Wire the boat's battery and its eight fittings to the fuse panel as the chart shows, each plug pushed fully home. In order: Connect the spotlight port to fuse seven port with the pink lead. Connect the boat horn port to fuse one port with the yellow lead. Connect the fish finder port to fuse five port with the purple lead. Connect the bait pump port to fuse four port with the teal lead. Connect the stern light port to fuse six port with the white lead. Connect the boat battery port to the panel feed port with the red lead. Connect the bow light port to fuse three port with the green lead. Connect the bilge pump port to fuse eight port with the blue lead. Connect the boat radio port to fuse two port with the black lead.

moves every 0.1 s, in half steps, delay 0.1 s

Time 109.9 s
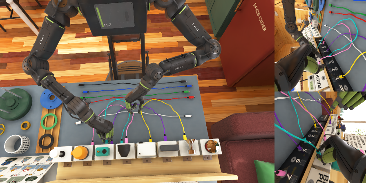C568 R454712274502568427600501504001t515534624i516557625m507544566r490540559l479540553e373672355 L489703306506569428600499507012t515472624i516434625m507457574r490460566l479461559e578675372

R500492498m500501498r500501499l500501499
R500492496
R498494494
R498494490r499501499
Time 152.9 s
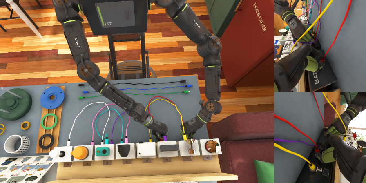C568 R520736275506568427600501509000t521538623i516558625m507545563r490543556l478542551e436673346 L556735276502572430600499503000t515464623i517442625m507455563r490457556l478458551e580678378

R496500498t498527488 L498496500t502479492i503521491
R496498498t497519492i504479491m499500502r500499502l501499501 Lt501493498i501508498
Rt495503498i501495497m499498506r500496504l501499503 Lt500501500i501499500
Rt494492500i499507500m500497508r500498508l501497506 Lt500503500i501497500
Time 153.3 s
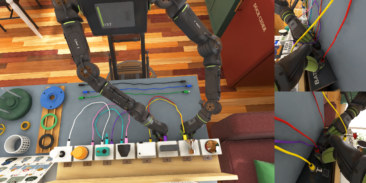C568 R520736275505568427600501508000t521537624i516558625m506545564r490542557l478541552e436674346 L556735276503572430600499503002t515465624i516441625m507455563r490457556l478458551e581678379

Rt493491501i499509501m500499508r500499507l501498507 Lt500504500i500495500
Rt495491501i499509501l500499506 Lt500507500i499494500m500501505r500500503l500502504
Rt498495501i499506501m500501503r500500502l500500504 Lt500505500i499496500m500501506r500501504l500501503
Rt500499500i499504500m500500502r500500501l500500503 Li499498500m499500507r500502507l501502506
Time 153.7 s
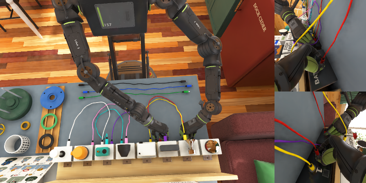C568 R520736275506568427600501509013t514527624i515566625m506544572r490540565l478539560e436674346 L556735275502571430600499503010t515470624i516435625m507456565r490457558l478459553e580678378

Rt501501500i500502500r500500501l501500502 Li499500500m499500506r500501504l500500503
L498498502m500500502r500499503l500500503
Ri500499500l501500500 Lm500500502r500500502l500500502
Lm500500502
Ri500498500l501500499
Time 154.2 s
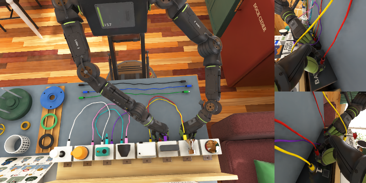C568 R520736275506568427600500508013t515528624i515568626m506543574r490540566l479539562e436674346 L556735275502571430600499503012t515472624i515434625m506456572r490459564l478460558e581678379

R492498502i500498500 Lm500500502r500501501l501500501
R492500506506504500500l501500499 Lr500501501
R494502510506506500500l500501499 Lm500500501r500500502
R494504510506508502500i500499500l500501499 Lr500500501l500501501
R494504512l500501499
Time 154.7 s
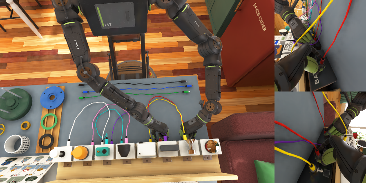C568 R520737276505569427600500507012t515528624i515567626m506543574r490540566l479539561e435675347 L556735275502571430600499503012t515472624i515434625m506457574r490460565l479460559e581678379

R496502510504504500500
Rl501500499
hold
hold
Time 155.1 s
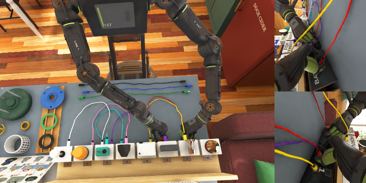C568 R519738277502570429600501504012t515528624i515566626m506543574r490540566l479540559e435677347 L556735275502572430600499503012t515472624i515434625m506457574r490460566l479461560e581678379

hold
R498496504
Rl500499500
R498496504
hold
R498496504
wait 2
R500496504498500500500
R502496504496498500500
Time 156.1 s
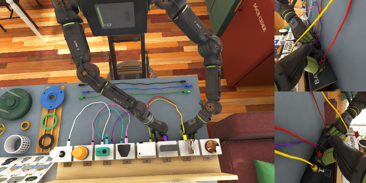C568 R520738277502570429600501504012t515528624i515566626m506543574r490540566l479539559e435677347 L556735275502572430600499503012t515472624i515434625m506457574r490460566l479461560e581678379

R502496504496498500500
R498498504498500500500l500500501
hold
Rl500501501
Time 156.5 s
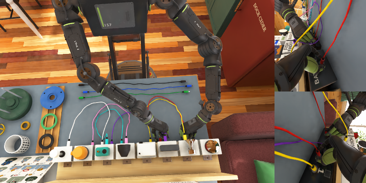C568 R520738277502569427600501504012t515528624i515566626m506543574r490540566l479539560e435677348 L556735275502571430600499503012t515472624i515434625m506457574r490460566l479461560e581678379

hold
Rt500505500i500494500l500500499
hold
Rt500505500i501494500
Rt500504500i501494500
Rt500504500i501494500
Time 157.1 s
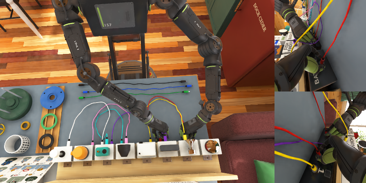C568 R520738277502569427600501504005t515532624i515560626m506543574r490540566l479539559e435678348 L556735275502571430600499503012t515472624i515434625m506457574r490460566l479461560e581678379

Rt500503499i500496499
Rt501510497i502489496m500500499r500500498l500500499
Rt502517495i503483494m500500497r500500497l501500497
Rt502519494i503482493r500500497
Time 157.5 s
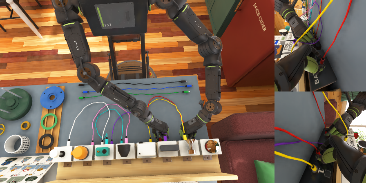C568 R520738277502569427600501504003t515533625i516558626m506543574r490540566l478539559e435678348 L556735275502571430600499503012t515472624i515434625m506457574r490460566l479461560e581678379

Rm500500497r500500497l501501497
Rm500500497r500500497
Rm500500497r500500497l501501498
Rm500500497r500500497l500500498
Rt502521492i504479491m500500497l500500498
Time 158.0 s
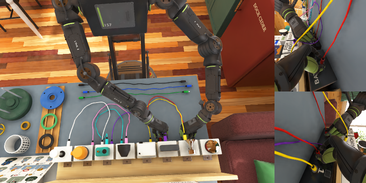C568 R520738277502569427600501504001t515534625i516557626m507544569r490540561l479540555e435678348 L556735275502571430600499503012t515472624i515434625m506457574r490460566l479461560e581678379

R498496502t504530487i506471485m500500497r500501497l500500498
R498494500t504532486i506469484m500500497l500501498
R496494498m500500497
R496494496m500501498r500501499l500501499
R494494494
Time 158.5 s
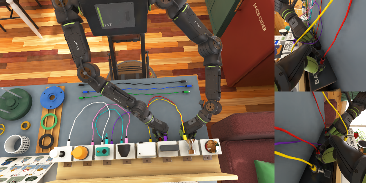C568 R520737277502569428600501504001t515535625i516556626m507544565r490541557l478541552e435677348 L556735275502571430600499503012t515472624i515434625m506457574r490460566l479461560e581678379

R492496490
R492496488m500501499r499501499l500501499
R491496484
R489496484
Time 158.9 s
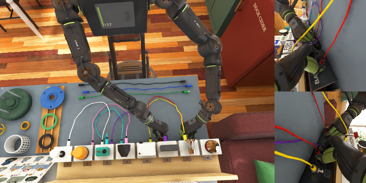C568 R520737276503569428600501505001t517535625i517556626m507545563r490542557l478541551e436676347 L556735276502571430600499503012t515472624i515434625m506457574r490460566l479461560e581678379

R487496482
hold
R487498484
hold
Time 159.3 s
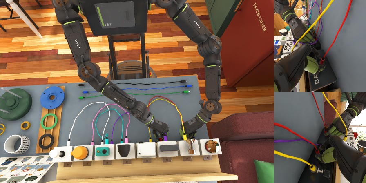C568 R520737276503569428600501505001t519535625i517556626m507546563r490542556l478542551e436676347 L556735276502571430600499503012t515472624i515434625m506457574r490460566l479461560e580678379

hold
hold
R485498483
hold
R482498485
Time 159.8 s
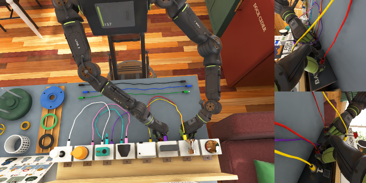C568 R520737275503569427600501505001t519535624i517557626m507546563r490542556l478542551e436676347 L556735276502571430600499503012t515472624i515434625m506457574r490460566l479461560e580678379

R482496487
hold
hold
hold
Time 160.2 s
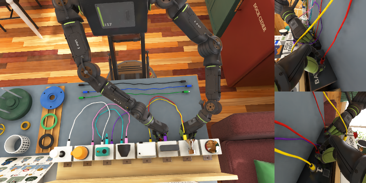C568 R520737275504568427600501506001t519535624i517557626m507546563r490542556l478542551e436676347 L556735275502571430600499503012t515472624i515434625m506457574r490460566l479461560e581678379

R488498492
R494498498
R496498500
R498498500r500501500
Rt500523491i504478490m500500502r500500502l500499501
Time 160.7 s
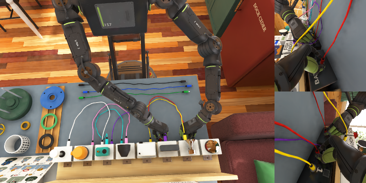C568 R520737275503568427600501505001t518535625i516556626m507546563r490542556l478542551e436676347 L555735275502572430600499503012t515472624i515434625m506457574r490460566l479461560e581678379

Rt498506497i501495497m500498507r500498506l501498505
R496496500t497495500i499508500m500499507r500498505l501499506
Rt497493500i499510500m500499508r500499507l501498507
Rt497493500i499510500l501499506
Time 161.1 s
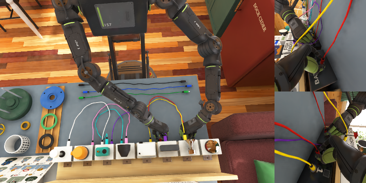C568 R520737275503568427600501505003t517533624i516558625m507544568r490541561l478540555e436676347 L556735275502571430600499503012t515472624i515434625m506457574r490460566l479461560e581678379

Rt499496500i500504500m500499504r500500504
Rt500499500l500500503
Ri500499500
Rt500501500
Rl501500500
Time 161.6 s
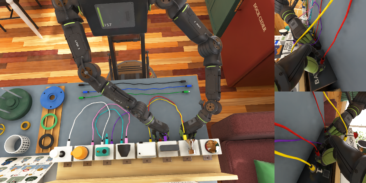C568 R521737275503568427600501505012t515528624i515566625m507543574r490540566l479539561e436676347 L556735275502571430600499503012t515472624i515434625m506457574r490460566l479461560e581678379

hold
Rl501500499
hold
R496494504l500500499 L498494506
R496492508l500500499 L498492510
R493488516l500500499 L498488514500498500500
R495482524502502500500l500500499 L497482520500496500500
R495472532502506500500 L499472532500490500500
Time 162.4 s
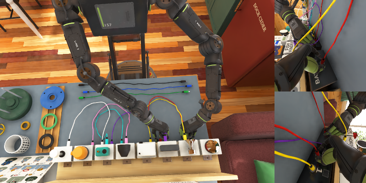C568 R520736277502568427600501504012t515528624i515566625m507543574r490540566l479539560e434677347 L556734277503572430600499503012t515472624i515434625m506457574r490460566l479461560e582677381

R493464540500508500500 L501464540498484500500
R490456548500510500500e470504497 L503456546498478500500e547452546
R490452550500514498500e476508501 L500450548498472500500
R491456546500514498500e486514506 L501452546498470500500
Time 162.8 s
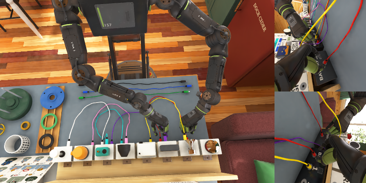C568 R519729285498569427600501499012t515528624i515566625m507543574r490540566l479539560e427679347 L556727285511571431599499515012t515472624i515434625m506457574r490460566l479461560e591670390

R491462540500512500500e494514506 L499460542498474502500e527462535
R491460540498512500500e496508504 L497460540498474502500e517486541
R487460542498516500500e496508506 L499460542500472500500e511502544
R481458545500518500500 L501458544498470500500e509504544
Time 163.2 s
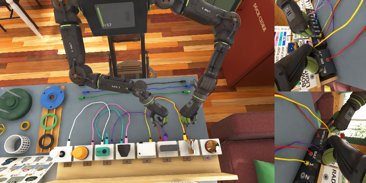C568 R517720294492568427599500489012t515528624i515566625m507543574r490540566l479539560e424682348 L557718294525570433594500535012t515472624i515434625m506457574r490460566l479461560e598661399

R466464549500520500500 L500464548498468500500
R450468552498524500500 L500470552498466500500
R432476554498528500500 L500482554496466500500
R420482551498532500500 L500490554496466500500
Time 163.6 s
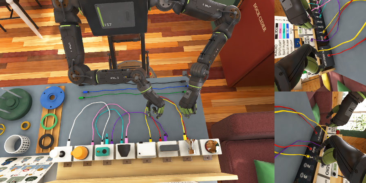C568 R510712304481568429596499474012t515528624i515566625m507543574r490540566l479539560e420685350 L558710305540570440583501556012t515472624i515434625m506457574r490460566l479461560e600661408

R414486551500534500500 L498494552498468500500
R410488551500534500500 L498496552498468500500
R408492549498534502500e469518517 L498500552498468500500
R406494547498534502500 L498500548498470500500
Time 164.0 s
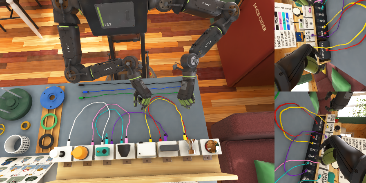C568 R491708315466568435587498451012t515528624i515566625m507543574r490540566l479539560e412691355 L559709317553569450567503574012t515472624i515434625m506457574r490460566l479461560e600662413

R405500541500534500500 L501502540498474500500
R405506535500534500500 L501506534500476500500
R403512531498534502500 L501510528500478500500
R401516527498534502500e451512524 L501512524500480500500
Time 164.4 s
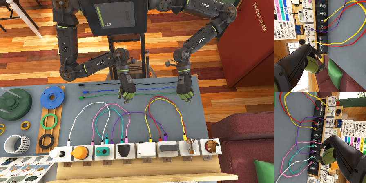C568 R470708325451568445572496431012t515528624i515566625m507543574r490540566l479539560e403695360 L559710326562569461550504586012t515472624i515434625m506457574r490460566l479461560e599666415

R399520525500534500500e447516536 L501514520500482500500
R399522523500534500500e450532564 L501512518500482500500
R399522523498534500500e455542585 L501512520500482500500
R399522523498534500500e459540595 L501512522498482498500
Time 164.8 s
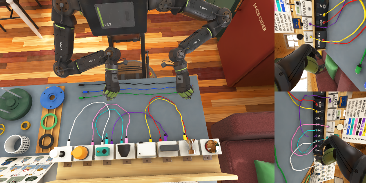C568 R447712330439568459552495415012t515528624i515566625m507543574r490540566l479539560e392700370 L560714331566569470537505593012t515472624i515434625m506457574r490460566l479461560e596672416

R399522523498534500500e463532597 L501512524498482498500
R401522523498534500500e467524599 L501512524498482500500
R409528521498530502500e475520599 L501518526500480500500
R417532517498526502500e485516598 L501524530500480500500
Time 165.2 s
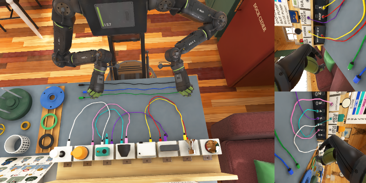C568 R425717336431568475529494404012t515528624i515566625m507543574r490540566l479539560e383707391 L561717336570569479524506597012t515472624i515434625m506457574r490460566l479461560e593678417

R430542514500522500500e493512588 L499534532498478500500
R444550512500520500500e494504570 L499544530498478498500
R458550509498516500500e491498544 L499548522500480498500
R468546503498510500500 L499544516500480500500
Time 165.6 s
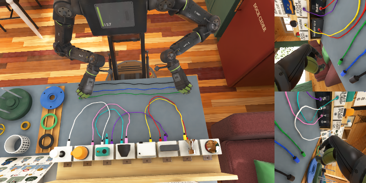C568 R410726340428568488511494401012t515528624i515566625m507543574r490540566l479539560e380710410 L562724343572568490508507599012t515472624i515434625m506457574r490460566l479461560e588686420

R478538501500506500500 L500534508500484500500
R486524502500504500500 L500522504500490500500
R492512502 L500512502
hold
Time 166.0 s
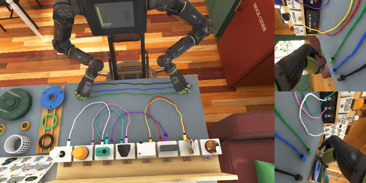C568 R404734340427568492505493400012t515528624i515566625m507543574r490540566l479539560e378709414 L562732346573568498496507600012t515472624i515434625m506457574r490460566l479461560e583692421

hold
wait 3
R502500498 L500498498
R502502496
L500498498
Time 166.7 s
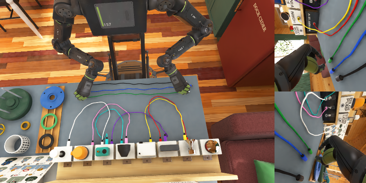C568 R404735340427568492505493400012t515528624i515566625m507543574r490540566l479539560e378709414 L562733346573569498496507600012t515472624i515434625m506457574r490460566l479461560e583692421

hold
hold
L500500500
R500508500 L500508502
R502520500500498500500 L498520502500502500500
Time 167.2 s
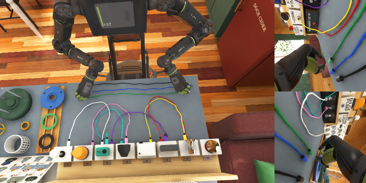C568 R404735340427568492505493400012t515528624i515566625m507543574r490540566l479539560e378709414 L562733345573569498496507600012t515472624i515434625m506457574r490460566l479461560e583692421

R502530500 L498530502500504500500
R502534500500498500500 L500534502
R500530500 L500530500
R500524500 L498522500
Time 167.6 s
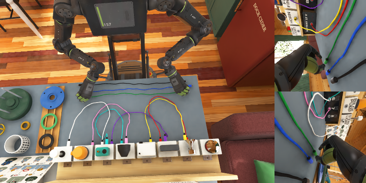C568 R405741340427568491507493400012t515528624i515566625m507543574r490540566l479539560e378709415 L562739346573568497497507600012t515472624i515434625m506457574r490460566l479461560e582693422

R500516500 L498514500
R498510502t502500500 L498510500
Rt504500500
R496508500t506500500 L500502500t502501501
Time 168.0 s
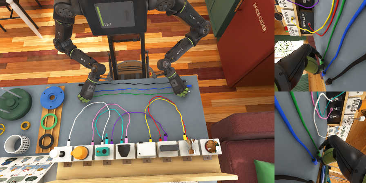C568 R405744340427567490507493400012t511528624i515566625m507543574r490540566l479539560e379709415 L562743346573569497497507600011t513472624i515434625m506457574r490460566l479461560e580694423

Rt506499501 Lt503501501
Rt507500501
Rt505503500i500497500 Lt504501501
R496506500t505507499i501493499m500500497r500500497l500500498 Lt504502501
R496504500t505510498i502490498l501500497 L500500498t503497501i500504500
Rt505513497i502488496m500500497r500500497 Lt502496500
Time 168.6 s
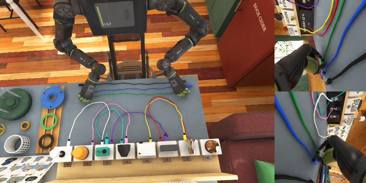C568 R405744340427567490507493400008t512530624i515564625m507543573r490540565l479539559e379709415 L562743346573569497497507600011t513471624i515434625m506457574r490460566l479461560e580694423

Rt504510498i502489497m500500497r500500497l501501497 Lt502495500i500504500
Rm500500497 Lt502493500i500505500
Rt503507498m500500497r500500497l500500498
Rt503508498i501490497m500500497r500500497l500500498 Lt502498500i500501500
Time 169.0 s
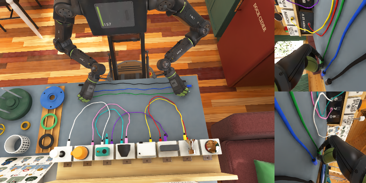C568 R405744340427567490507493400001t513536623i516560624m507543569r490540561l479540555e379709415 L562743346573569497497507600004t512467625i515440626m506457574r490460566l479461560e580694423

Rm500500497l500500498 Lt503493498i501506498m500500499r500500499l500500499
Ri502490497m500500497r500501497l500501498 Lt504488496i502510496m500500497r500500497l501500497
Lt504486495i502512495
Rt503509498m499501498l500501498 Lm500500497r500500497l501499497
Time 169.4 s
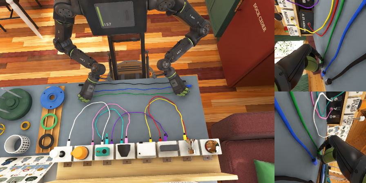C568 R405744340427567490507493401001t513536623i516560625m507543565r490541558l479540553e379709415 L562743346573569497497507600002t513465624i516441625m506456572r490460564l479461558e581694423

R498504502 L500498500t503487496i502512496m500500497r500500497l501500497
R498500502i502489497m500501498r500501499l500501499 L498494500t503491498i501508498m500500497
R500494502 L498488500t502494499i500505499m500500497r500500497l500500498
R502484506502498500500 L498480502500502500500i501505499m500500497
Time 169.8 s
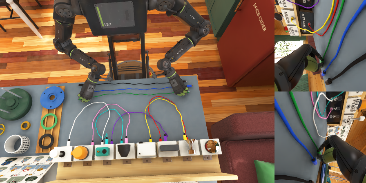C568 R405744340427567490507493400001t514536623i516560625m507544563r490542557l478542551e379709415 L562743346573569497497507600002t514465624i516441625m507456569r491460561l480461555e581694423

R504474508500494500500t501506498i500493498m500501500r500501499 L496472506502506498500m500500497r499499498l500499499
R510466514500490502500t501503499i500496499r500501500e486492500 L494466512504512498500t501494498l500499499
R517464517502486502500m500500502r500500501l501499501e486492498 L493462516508518498500
R526464511504482502500l501499502 L498462510510524498500
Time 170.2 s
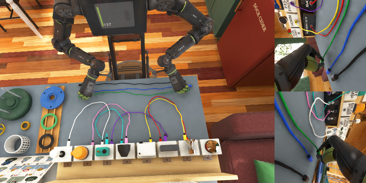C568 R407738342427567486513494401003t514535624i516560625m507545563r490543556l478542551e377708416 L561736347573568494504504600002t514465624i516441625m507456566r490459559l479460553e583691423

R532466503504478504500t501505499m500499502r500500502 L500462500512530498500
R539468485504474504500 L503460484512532496500
R541470469504474504500 L505460468512532496500
R543470461504474504500 L507460458510534496500
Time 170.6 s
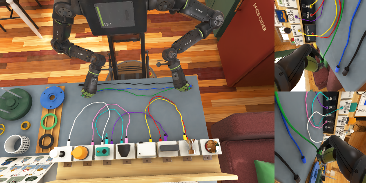C568 R415731340429566476530497405002t514535624i516560625m507544565r490542558l479541553e376708413 L561728346572567483527495596002t514465624i516441625m507456565r490459559l479460553e592680422

R543470459506472504500 L507458456510536496500i500507498r500499500
R541468457506472502500 L507458456508536494500t501492498i501508498r500499499
R541468457504472502500t500505498i501494498m500500501 L509458456508534496500t500491497i501509497m500499499l500499499
R541468457504472502500t500506498i501493498 L509458456506534496500t501489497i502510497m500499498r500499498
